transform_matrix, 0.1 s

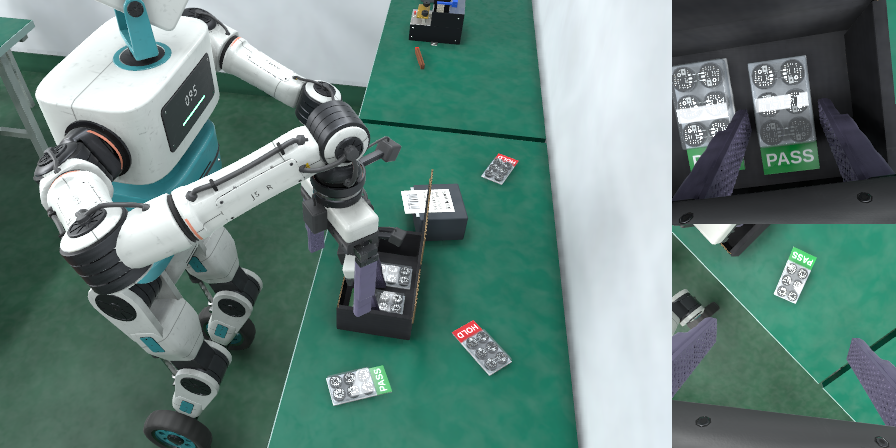R 499 -287 336, 0 0 -100, 69 -73 0, 128. L 533 -84 25, 25 2 -97, 6 -100 -1, 67. Base. Camera 628 -815 1004, -17 67 -72, 97 24 0
right matrix: 0.728 0.685 0.002 0.499 0.685 -0.728 0.001 -0.287 0.002 0.000 -1.000 0.336; gripper: 0.128
left matrix: 0.966 0.056 0.254 0.533 0.052 -0.998 0.022 -0.084 0.255 -0.008 -0.967 0.025; gripper: 0.067
base: 0.000 0.000 0.000

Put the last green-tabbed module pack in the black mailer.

right matrix: 0.737 0.676 0.002 0.501 0.676 -0.737 0.001 -0.287 0.002 0.000 -1.000 0.325; gripper: 0.088
left matrix: 0.966 0.056 0.254 0.534 0.053 -0.998 0.022 -0.084 0.255 -0.008 -0.967 0.036
